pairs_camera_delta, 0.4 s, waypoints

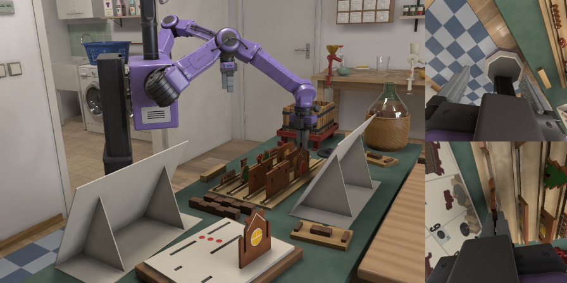R 345 15 1546, 4 96 29, -79 -14 59, 8. L 71 -252 1889, 4 96 29, 19 27 -94, 94. Camera 625, -4 -96 -29

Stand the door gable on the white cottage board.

R: position x=+0 y=-16 z=-5 rotation rx=-0.2 ry=+0.0 rz=+0.1 grip=+1 | L: position x=+0 y=+1 z=-1 rotation rx=+0.0 ry=+0.0 rz=+0.1
